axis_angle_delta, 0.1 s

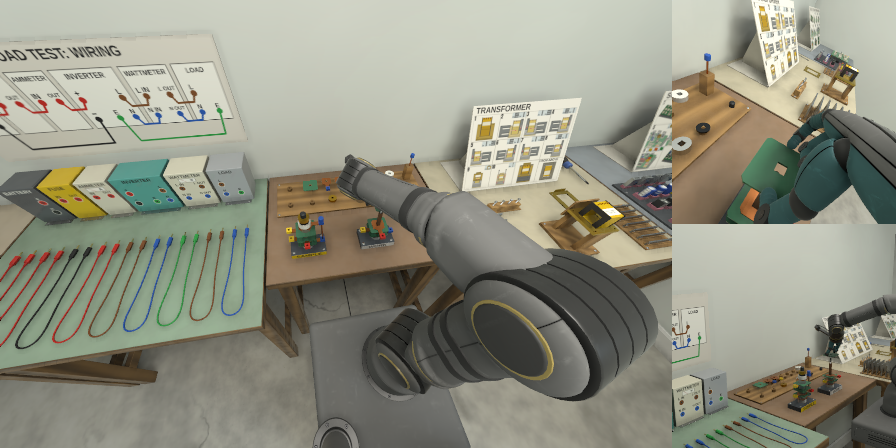R 409 -55 167, 39 0 -92, -1 -100 0, 32, tips 13 9 93, 13 70 93, 5 38 53. Base. Head -10 52. Camera 13 146 613, 61 -11 -79, -17 -99 0

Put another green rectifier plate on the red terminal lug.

position: 0.0 0.0 -0.7; gripper: 1.7; thumb: 0.0 0.6 -0.1; index: 0.1 -0.5 -0.1; middle: 0.0 0.0 0.0
base: 0.0 0.0 0.0
